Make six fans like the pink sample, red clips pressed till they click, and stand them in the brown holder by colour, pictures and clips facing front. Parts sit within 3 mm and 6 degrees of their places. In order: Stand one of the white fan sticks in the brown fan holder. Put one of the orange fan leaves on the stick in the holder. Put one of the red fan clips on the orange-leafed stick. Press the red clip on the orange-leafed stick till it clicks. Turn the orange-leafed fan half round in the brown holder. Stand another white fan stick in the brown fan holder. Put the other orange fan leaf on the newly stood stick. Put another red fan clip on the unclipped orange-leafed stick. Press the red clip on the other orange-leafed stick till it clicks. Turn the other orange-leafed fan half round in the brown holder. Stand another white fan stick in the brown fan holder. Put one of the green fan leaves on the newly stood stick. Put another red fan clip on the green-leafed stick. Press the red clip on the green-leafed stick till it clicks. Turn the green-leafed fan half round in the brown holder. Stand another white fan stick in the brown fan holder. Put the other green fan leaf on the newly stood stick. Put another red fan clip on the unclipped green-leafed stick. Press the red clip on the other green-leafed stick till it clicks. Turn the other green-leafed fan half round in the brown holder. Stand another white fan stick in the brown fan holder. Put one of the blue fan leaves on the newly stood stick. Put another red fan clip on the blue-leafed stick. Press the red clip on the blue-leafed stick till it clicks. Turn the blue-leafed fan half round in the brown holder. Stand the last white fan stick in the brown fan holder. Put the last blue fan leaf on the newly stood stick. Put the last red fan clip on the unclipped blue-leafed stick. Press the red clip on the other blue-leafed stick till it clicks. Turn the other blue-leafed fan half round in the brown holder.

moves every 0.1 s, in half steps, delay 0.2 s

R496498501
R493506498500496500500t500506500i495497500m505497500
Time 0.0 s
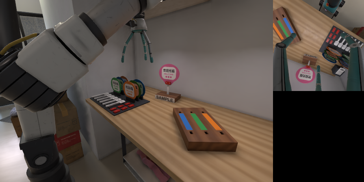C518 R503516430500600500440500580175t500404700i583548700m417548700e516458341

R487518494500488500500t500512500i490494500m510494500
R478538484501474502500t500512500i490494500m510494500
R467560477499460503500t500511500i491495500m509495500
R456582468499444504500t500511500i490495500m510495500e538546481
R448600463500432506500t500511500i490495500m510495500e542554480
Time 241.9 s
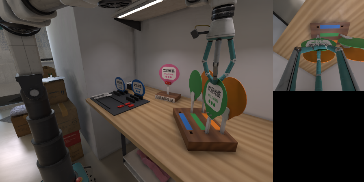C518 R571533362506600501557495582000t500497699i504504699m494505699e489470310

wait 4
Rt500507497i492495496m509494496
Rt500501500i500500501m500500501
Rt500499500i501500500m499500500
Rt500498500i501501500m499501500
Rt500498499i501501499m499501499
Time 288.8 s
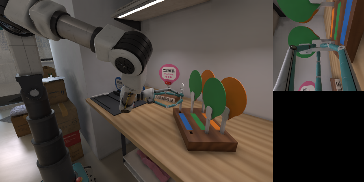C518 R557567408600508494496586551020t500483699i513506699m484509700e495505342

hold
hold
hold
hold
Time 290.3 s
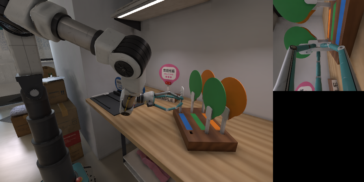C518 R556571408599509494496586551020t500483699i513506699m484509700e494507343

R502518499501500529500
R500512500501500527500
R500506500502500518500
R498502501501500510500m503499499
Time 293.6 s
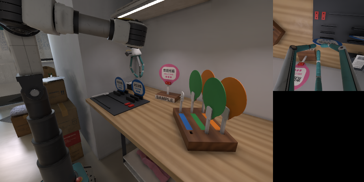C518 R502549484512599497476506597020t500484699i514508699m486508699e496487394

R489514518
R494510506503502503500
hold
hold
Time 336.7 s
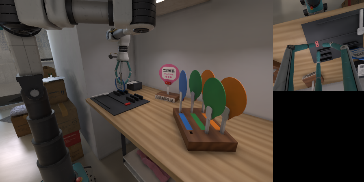C518 R470556461491600499500501600032t500478699i520512699m480511700e503474374

R401538588504410501500
R401538588504410501500
R401538588506412500500
R401536588507412502500
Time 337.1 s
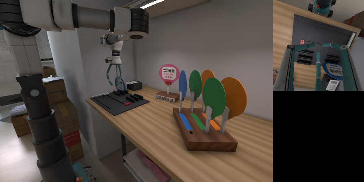C518 R455562475490599497453498588032t500478699i520512699m480511700e498478393

R400536586507412502500
R401536588507410502500e427520604
R401538588507410502500e420518602
R402540585507412502500
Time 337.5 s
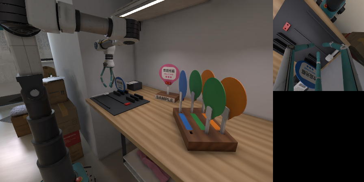C518 R440569489491599495417495556032t500478699i520512699m480511700e488482412

R407544582506416500500
R420550569506428500500
R434554556504442501500
R454552539504460501500
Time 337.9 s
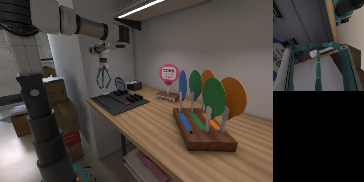C518 R425575502492600494401493511032t500478699i520512699m480511700e475485428

R472544522504476499500
R487530511502488499500
hold
R498504501
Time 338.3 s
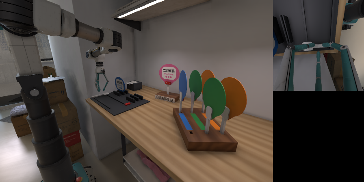C518 R417584510494600494402493484032t500478699i520512699m480511700e465490435

hold
hold
hold
hold
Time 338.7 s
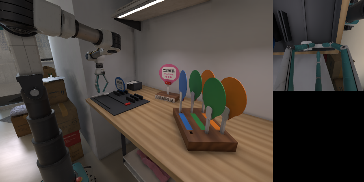C518 R417586510494600494402493482032t500478699i520512699m480511700e464492436

hold
hold
R497500499
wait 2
R500512500
R500526500
R499534498
R497536499
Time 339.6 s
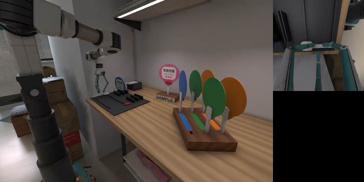C518 R417586510494600494402493482032t500478699i520512699m480511700e464492436

R497530499
R497524499503500501500e496510501
R497516499
hold
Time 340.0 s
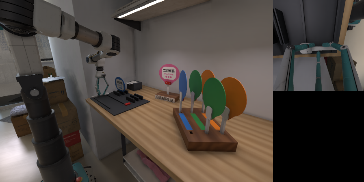C518 R417592510494600494402493482032t500478699i520512699m480511700e463495436

R498502501
hold
hold
Rt500504500i496497500m505498500
hold
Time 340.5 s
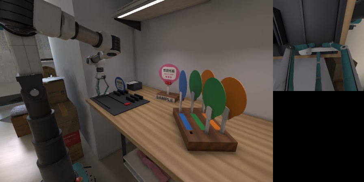C518 R417594510493600495402492482032t500478699i520512699m480511700e463495435

Rm504498500
Rt500502500i497498499m504498499
Rt500506498i491496497m509495497
Rt500509497i488494496m512492495
R497488499
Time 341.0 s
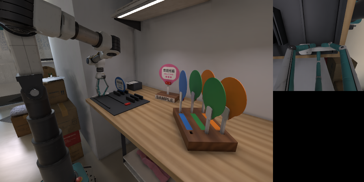C518 R417594510493600495402492482024t500482699i516509699m485509700e463495435

R497470499i492498498m514491495
R497456499t500504499i494502499m512492495
R497452499t500503500i495504500m511492496
R498460501t500502500i496505500m510493496
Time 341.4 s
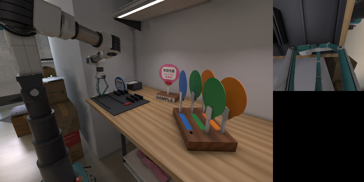C518 R417592510493600495402492482015t500487697i510502697m485509699e463495435

R498474501i496506500m509493497
Rt499500500i498506500m507494497
Rt500498501i500505501m506495498
Ri501502501m505497499
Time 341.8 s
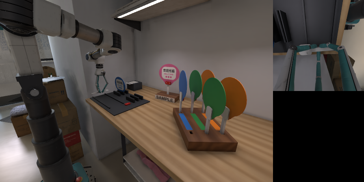C518 R417586510493600495402492482016t500487698i511504698m485509699e465492435

Ri501501501m505498499
R497496499t500498500i501502500m504499499
R501480497499502498500m503498499
R507464489501502496500i501503500m502498499
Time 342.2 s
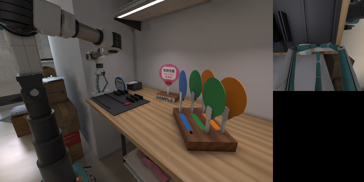C518 R417586510493600495402492482019t500485699i513506699m484509700e465492435

R530452469503504489500t500501500i498501500m503497499
R555452444506508479500t500506499i493497498m508495497
R586460417509512470500t500508498i489495497m512493496e575452441
R605470398513514462500i491496497e585446425
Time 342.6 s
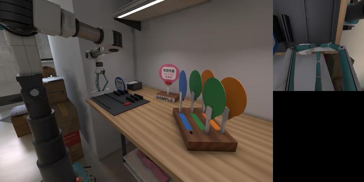C518 R418582509495600495402494483021t500483699i514507699m484509700e467489434

R616478386513516458500t500503499i495500499m511494497
R620484380515518457500t500501500i499504500m508495497
R622484379513518456500t500499500i500506501m507495498
R622486379513518456500t500498501i500505501m505496498
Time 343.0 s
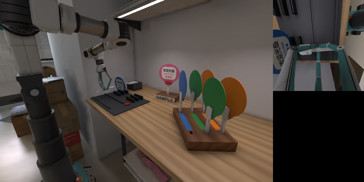C518 R435577495513599501401513490014t500487698i510503697m485509700e480481424

R621484382513518456500i500505501
R619486382515518455500i501504501m504497499
R619486382515518455500t500499500e545486413
R621490382515518455500i500501500m504498499e537494416
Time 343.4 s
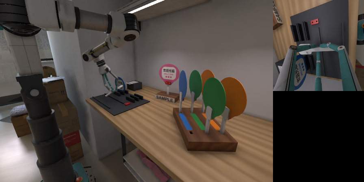C518 R456574476536593507407536502018t500485699i512506699m484509700e490477410

R621492382514518453500e535500415
R623496381514518453500i500501500m504499499e530508414
R621498382514518453500m503499499
R620500380515518455500e525544386
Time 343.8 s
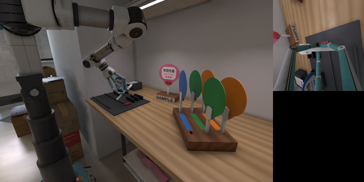C518 R477572458558581509419557514020t500484699i513507699m484509700e497476396

R618498379513516456500e520574356
R616500373513516458500m502498499e509596324
R612496368511516458500e495598308
R610494362512516460500e478586301
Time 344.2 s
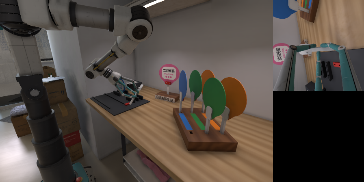C518 R498571439576564509436572526021t500484699i514507699m484509700e501481379

R604490358510514461500e463570299
R602486356511514463500e450552304
R597480354511512465500e440530313
R595476355510510465500e443500336
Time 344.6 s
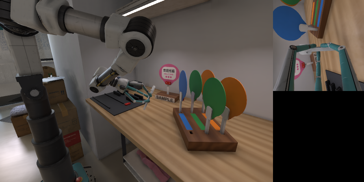C518 R517570418588547505455582536021t500484699i514507699m484509700e499495349

R594474353510510467500e450474363
R593474355508510468500e460456385
R591476356509510470500e462454405
R589478361510510472500e465456419
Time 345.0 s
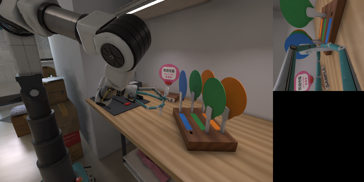C518 R533566395595530501472586543021t500484699i514507699m484509700e491498323

R578488373508510474500e471466438
R568498393508508479500e478480459
R546512424505506484500e489492480
R530518452
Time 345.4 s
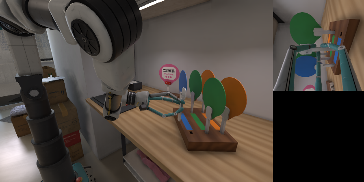C518 R547562373599515497489587548021t500484699i514507699m484509700e485491309

R513516477
hold
hold
hold
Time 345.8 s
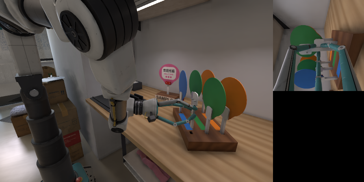C518 R554564362600508494496586551021t500484699i514507699m484509700e484490307

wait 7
R496496501
hold
hold
R494506500502500499500
R491518497
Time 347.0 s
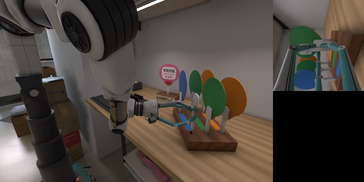C518 R554564362600508494496586551021t500484699i514507699m484509700e484491307

R489524497
R491524497
R493520498
R496518499
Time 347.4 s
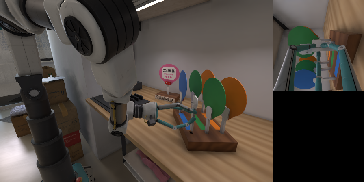C518 R553567362600508494496586551021t500484699i514507699m484509700e484492308

hold
hold
hold
hold
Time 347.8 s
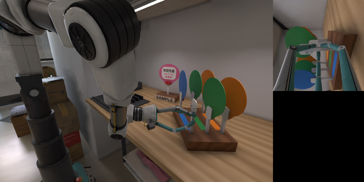C518 R553570362600508494496586551021t500484699i514507699m484509700e485494310

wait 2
R498488501501500502500
R500482500
R503486501
R503498501
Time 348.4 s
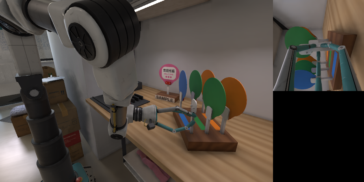C518 R553570362600508494496586551021t500484699i514507699m484509700e485494310

R503510501
R501514502
R498512501
hold
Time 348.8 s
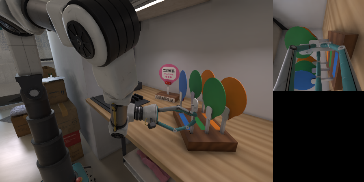C518 R554570362599509494495586552021t500484699i514507699m484509700e485493309

hold
hold
hold
R498510501501500504500
R498522501501500508500
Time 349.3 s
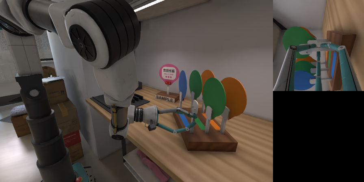C518 R554571362599509494495586552021t500484699i514507699m484509700e485495310

R500526500501500516500
R502522499502500525500
R503516501503498528500
R501510502503498527500
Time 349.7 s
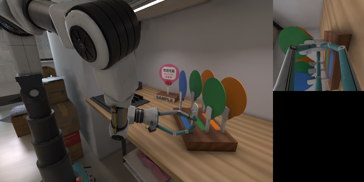C518 R554575362599514494491585552021t500484699i514507699m484509700e485495310

R498508501
Rm502499500
R498504501i500501500m501500500
R498504501501500502500t500499500m499500500
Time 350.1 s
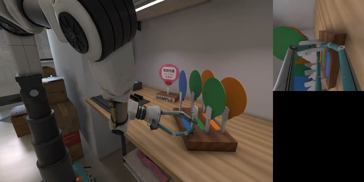C518 R555578362596526495480583553021t500484699i514507699m484508700e484491307

Rt500498500i501501500m499501500
Rt500497500i502501500m498501500
Rt500497500i503502500m498502500
Rt500497500i504503500m497502500
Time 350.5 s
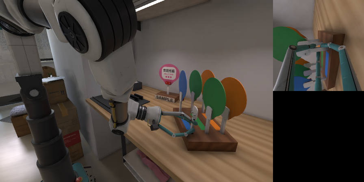C518 R555579362596528495479582553023t500482699i515507699m482509700e484491307

Rm499501499
Rt500498500i502502500m500501499
hold
hold
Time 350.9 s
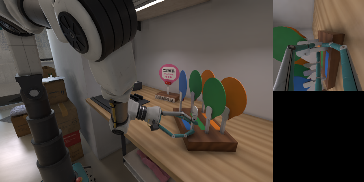C518 R555579362596528495479582553031t500478699i519511699m481511699e484491307

hold
R477490501t500498500i502501500m498501500
R454482503t500502500i498499500m502499500
R424472513501502502500t500504500i496498500m504498500
R406464527502504506500m504498500
R401462564507510515500t500504500i496498500m504498500e511504515
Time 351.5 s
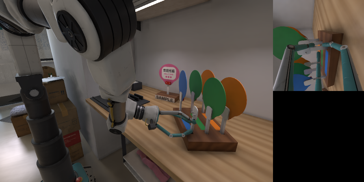C518 R551578362596528495479582553031t500478699i519511699m481511699e483491306

R408462602513516525500i496498499m504498499e525516542
R420466638518520534500t500507498i491495497m509495497e541524573
R428470659520522540500t500501500i499499500m501499500e549528597
R433472668521524544500t500504499i496497499m504498499e550532612
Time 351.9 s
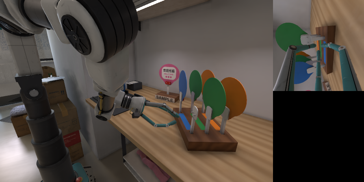C518 R537573372593536492475577558020t500483699i513508699m486508699e484491308

R435472671521524546500t500497501i505503502m496502502e547528623
R434470669521526546500t500498501e543526629
R431468666521524544500e536520633
R426466664520524542500e528518636
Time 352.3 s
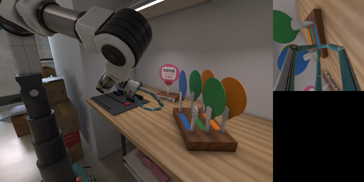C518 R526571397580558486467563570015t500485699i512507699m489507698e492497325

R423464661520522540500e520516637
R420462659518520536500e520494641
R418462658518518534500e521456647
R417460656516516530500e521418651
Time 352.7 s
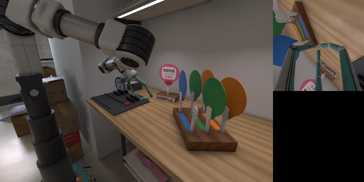C518 R514567423563576484464547581020t500484699i514508699m486508699e497500347

R415458655515516531500e516390649
R413458651514516529500e501400643
R413458651514516529500e488430628
R413460649514516529500e475464620
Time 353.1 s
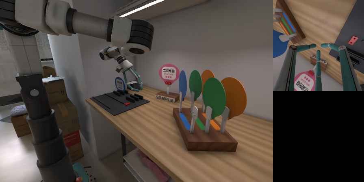C518 R501563448549586486465534587020t500484699i514508699m486508699e500491372

R413460651514514529500e466486613
R413460651516514528500e459494611
R413460651516514528500e452496609
R413460651516516528500
